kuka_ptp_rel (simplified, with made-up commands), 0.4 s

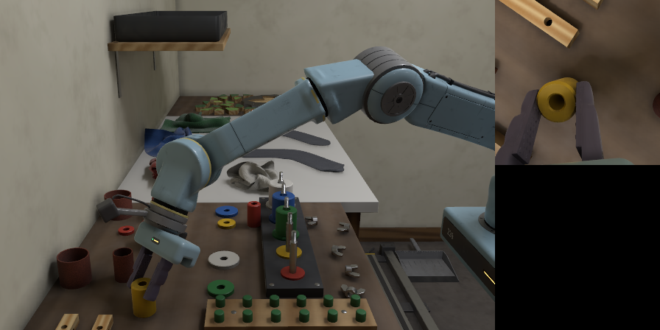R joints -24 65 -18 55 39 46 109, 793 267 45, 40 39 -83, 70 -71 0, 32. Torso joints 466. Base. Camera 635 910 444, -1 -95 -32, -100 1 0

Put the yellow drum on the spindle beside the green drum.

PTP_REL {A1 0.27, A2 -1.98, A3 0.65, A4 1.93, A5 -0.46, A6 0.63, A7 -1.85}
GRIP(22.6)
